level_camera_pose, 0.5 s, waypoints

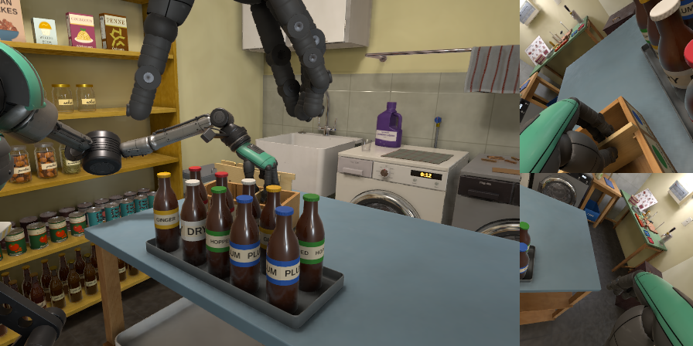R -27 13 261, 0 100 0, 97 0 25, 96, tips 15 -12 123, 21 106 124, 4 106 125, -13 107 122, -28 104 102. L 6 274 839, 7 100 0, -90 7 43, 1, tips 15 -38 124, 24 -54 125, 6 -54 125, -10 -42 56, -22 -42 51. Base. Camera 368, 0 25 97, 100 -1 0
R493503315500600500597500525096t500500500i500500500m500500500r500500500l500500500 L502569460507600500410507543001t500500500i500500500m500500500r500500500l500500500 B500500500

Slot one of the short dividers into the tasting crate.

L502568460507600500410507543008t500504500i500496500m500496500l501500500
